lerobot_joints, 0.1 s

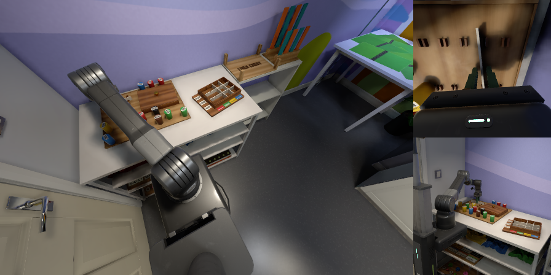R joints -21 80 25 0 75 -73, 786 206 30, 0 0 -100, 100 7 0, 20. Torso joints 534. Base. Camera -106 -28 720, 46 -23 -86, -44 -90 0
{"j1.pos": -20.8, "j2.pos": 80.1, "j3.pos": 24.9, "j4.pos": -0.1, "j5.pos": 74.9, "j6.pos": -73.0, "grip.pos": 18, "t1.pos": 534.2, "forward.pos": 0.0, "left.pos": 0.0, "turn_left.pos": 0.0}

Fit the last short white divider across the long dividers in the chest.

{"j1.pos": -20.8, "j2.pos": 80.1, "j3.pos": 24.9, "j4.pos": -0.1, "j5.pos": 74.9, "j6.pos": -73.0, "grip.pos": 0, "t1.pos": 534.2, "forward.pos": 0.0, "left.pos": 0.0, "turn_left.pos": 0.0}
